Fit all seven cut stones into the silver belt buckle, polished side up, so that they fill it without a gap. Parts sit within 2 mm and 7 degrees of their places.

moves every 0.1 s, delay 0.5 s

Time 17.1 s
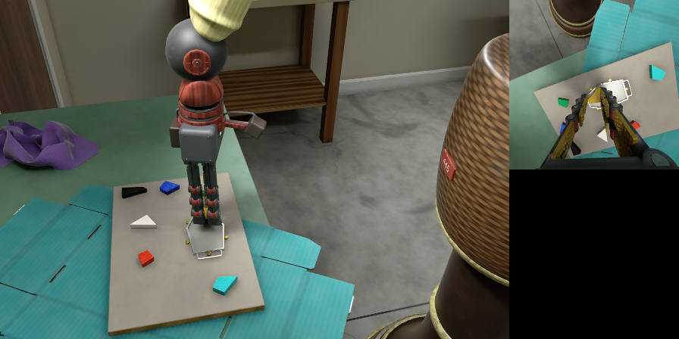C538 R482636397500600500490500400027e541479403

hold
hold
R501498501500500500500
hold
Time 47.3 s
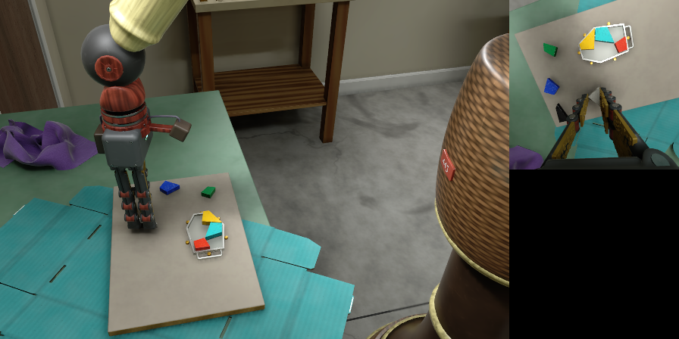C538 R455637396500600499497499400025e530494403

R539502495499537499500
R527505497499527499500
R515504499500516499500
R507502500500507499500
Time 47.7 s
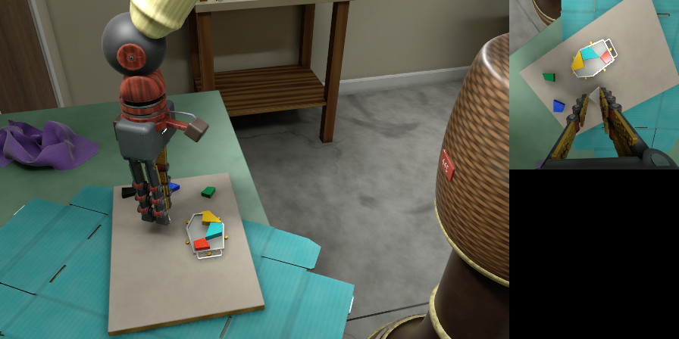C538 R465633394500600499464499407025e534486402

R503499500500502500500
hold
hold
hold
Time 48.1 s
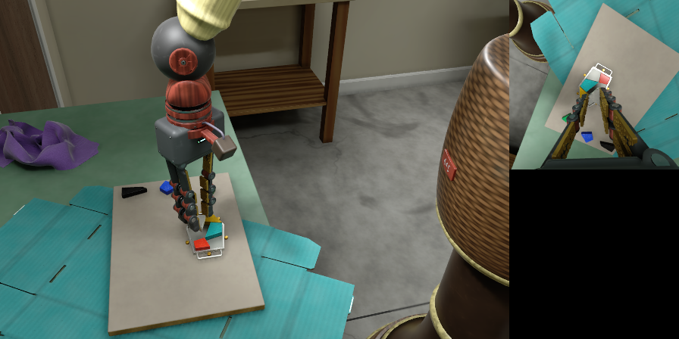C538 R479634392500600499425499434025e540480400

hold
hold
R501499502
R501500502
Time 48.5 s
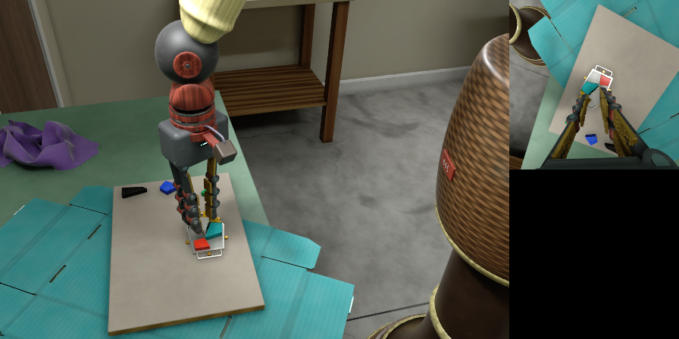C538 R480635392500600499422500437025e541479400

R501501501
R501501501
R501501501
R502501501
hold
R503499501
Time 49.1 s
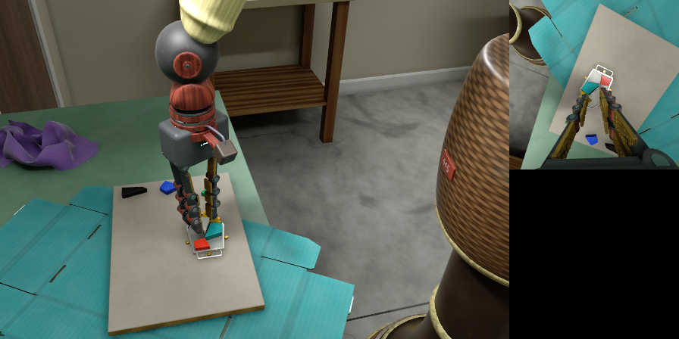C538 R480635392500600499422500437025e540480400

hold
hold
hold
hold
